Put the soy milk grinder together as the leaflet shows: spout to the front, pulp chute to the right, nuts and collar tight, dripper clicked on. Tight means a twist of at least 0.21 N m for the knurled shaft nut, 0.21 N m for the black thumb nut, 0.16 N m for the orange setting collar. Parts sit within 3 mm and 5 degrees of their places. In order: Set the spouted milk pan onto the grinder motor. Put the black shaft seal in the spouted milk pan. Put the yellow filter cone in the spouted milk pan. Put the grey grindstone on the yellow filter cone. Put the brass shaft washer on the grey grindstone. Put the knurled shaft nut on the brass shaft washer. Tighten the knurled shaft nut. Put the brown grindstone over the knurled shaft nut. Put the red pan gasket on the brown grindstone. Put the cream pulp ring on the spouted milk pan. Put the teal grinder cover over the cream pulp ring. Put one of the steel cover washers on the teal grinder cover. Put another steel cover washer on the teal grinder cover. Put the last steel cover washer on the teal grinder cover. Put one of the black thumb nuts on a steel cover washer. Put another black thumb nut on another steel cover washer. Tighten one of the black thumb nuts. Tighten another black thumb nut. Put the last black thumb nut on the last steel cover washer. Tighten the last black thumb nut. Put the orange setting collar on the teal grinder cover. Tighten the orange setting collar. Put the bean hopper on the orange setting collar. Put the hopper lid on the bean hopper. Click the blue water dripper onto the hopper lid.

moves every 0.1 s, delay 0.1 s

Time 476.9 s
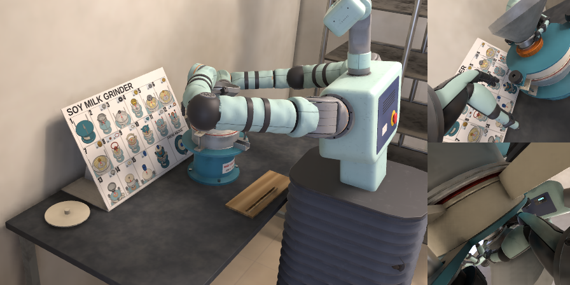C527 R510671661440488421578513439065t512505604i518581606m504584605e589659702 L489671626500600500542500409081t513510603i520411604m505411605e500621530

Rt500494501m499502501
Ri500500501m499501500
Rt500497500i500501500m500502500
Rt500496500m500502500
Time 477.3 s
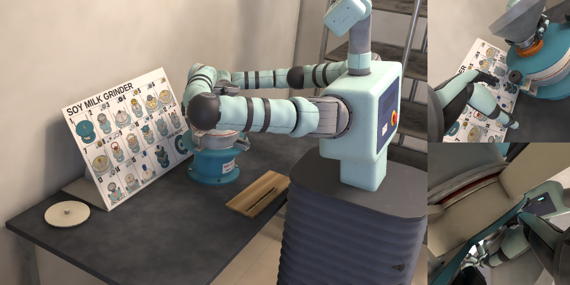C527 R510671661440488421578513439077t512497605i518586605m503586605e589659702 L489671626500600500542500409081t513510603i520411604m505411605e500621530

Rt500495499i500502499m500503500
Rt500495499i500503499m500503500
hold
hold
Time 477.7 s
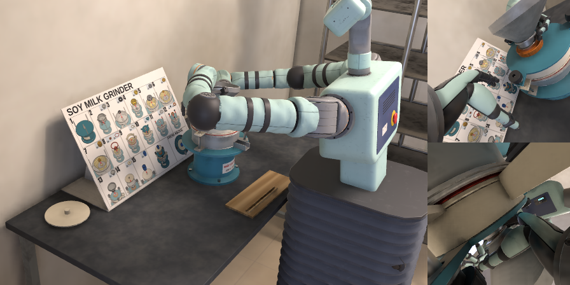C527 R510671661440488421578513439081t512490603i518588605m503589605e589659702 L489671626500600500542500409081t513510603i520411604m505411605e500621530

hold
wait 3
L505488505500509500500t500490501i500505501m500505500
L510476511500518500500t500485501i500511501m500511500
L515464518500524500500t500485501i500513501m500511500
